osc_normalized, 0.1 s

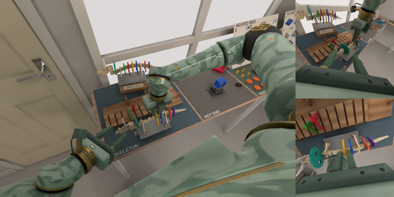R 363 -222 129, 0 0 -100, -10 -100 0, 14. L 323 -32 195, 45 -77 -45, -87 -50 0, 50. Base. Head -28 52. Camera 99 -36 642, 54 -29 -79, -48 -88 0

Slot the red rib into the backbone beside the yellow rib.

[0.041, 0.020, 0.077, 0.000, 0.000, 0.000, 0.75, 0.000, 0.000, 0.000, 0.000, 0.000, 0.000, 0.09, 0.000, 0.000, 0.000, 0.000, 0.000]
